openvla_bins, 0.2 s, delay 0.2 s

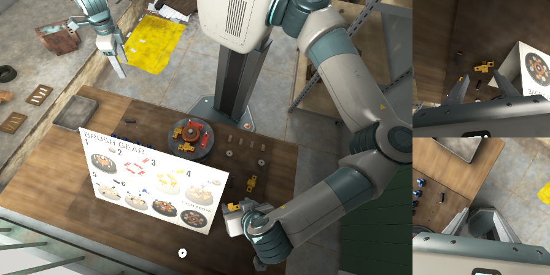R -337 -284 780, -3 43 90, -9 -90 42, 72. L 100 226 645, -10 9 99, -97 21 -12, 72. Base. Camera 746, 3 -43 -90

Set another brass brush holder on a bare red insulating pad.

128 128 128 128 128 128 143 128 128 128 128 128 128 143 128 128 128
